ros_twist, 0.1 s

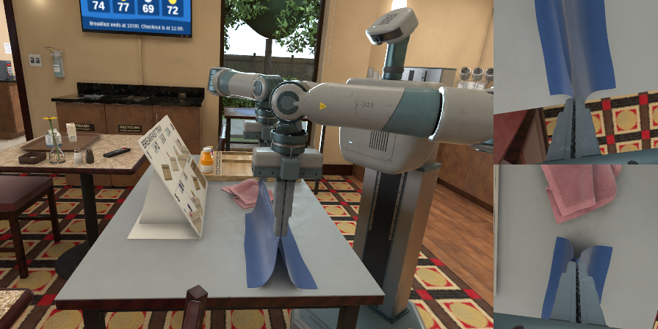R 513 -75 134, 0 0 -100, -86 51 0, 2. L 674 194 134, 0 0 -100, -86 51 -1, 2. Base. Camera 1070 623 448, -55 -78 -30, -82 57 5

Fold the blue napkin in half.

right_twist: {linear: {x: 0.112, y: -0.067, z: 0.149}, angular: {x: 0.00, y: 0.00, z: 0.00}}
right_gripper: {position: 0.000}
left_twist: {linear: {x: 0.110, y: -0.062, z: 0.152}, angular: {x: 0.00, y: 0.00, z: 0.00}}
left_gripper: {position: 0.000}
cmd_vel: {linear: {x: 0.000, y: 0.000}, angular: {z: 0.00}}
